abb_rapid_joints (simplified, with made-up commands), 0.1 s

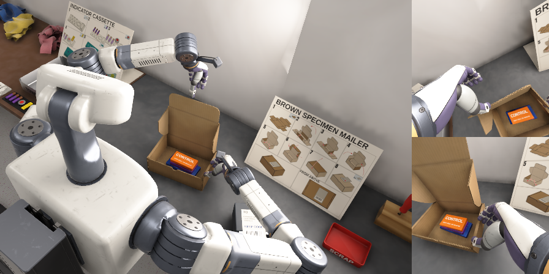R joints 51 45 -80 105 46 -29 78, 515 -31 90, -14 68 -72, 99 13 -7, 44, tips 15 17 124, 21 77 125, 4 76 125, -12 77 122, -28 79 109. L joints 87 30 -74 87 62 -93 64, 634 128 305, -17 -4 -98, -97 -19 18, 59, tips 15 -10 124, 21 -84 125, 4 -84 125, -12 -85 121, -27 -87 109. Torso joints 767. Base. Camera -204 -427 1134, 59 35 -73, 57 -82 6
T_ROB_R: MoveAbsJ [51.4,45.2,-79.8,105.4,46.3,-29.2,78.0], v10, fine, tool0;
T_ROB_R: g_MoveTo 44.2;
T_ROB_R: Set_thumb [14.8,17.3,124.1];
T_ROB_R: Set_index [20.6,76.8,125.2];
T_ROB_R: Set_middle [4.2,76.2,125.2];
T_ROB_R: Set_ring [-12.2,76.5,121.8];
T_ROB_R: Set_little [-27.7,78.7,109.4];
T_ROB_L: MoveAbsJ [87.1,29.7,-74.0,86.6,62.0,-92.8,63.7], v10, fine, tool0;
T_ROB_L: g_MoveTo 59.4;
T_ROB_L: Set_thumb [14.7,-9.6,124.1];
T_ROB_L: Set_index [21.0,-84.0,125.1];
T_ROB_L: Set_middle [4.4,-83.9,125.0];
T_ROB_L: Set_ring [-12.3,-84.9,121.3];
T_ROB_L: Set_little [-27.2,-86.9,109.4];
Set_torso [767.1];
Set_base [0.0,0.0,0.0];

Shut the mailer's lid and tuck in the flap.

T_ROB_R: MoveAbsJ [50.5,44.7,-80.0,104.1,45.8,-28.0,77.6], v60, fine, tool0;
T_ROB_R: g_MoveTo 44.1;
T_ROB_R: Set_thumb [14.6,17.3,124.4];
T_ROB_R: Set_middle [4.2,76.6,126.0];
T_ROB_R: Set_little [-27.7,78.6,109.4];
T_ROB_L: MoveAbsJ [86.2,29.9,-74.3,86.5,61.4,-92.0,63.7], v80, fine, tool0;
T_ROB_L: g_MoveTo 59.1;
T_ROB_L: Set_thumb [14.8,-9.6,124.1];
T_ROB_L: Set_index [21.0,-83.5,125.5];
T_ROB_L: Set_ring [-12.2,-84.6,121.1];
T_ROB_L: Set_little [-27.1,-86.9,109.4];
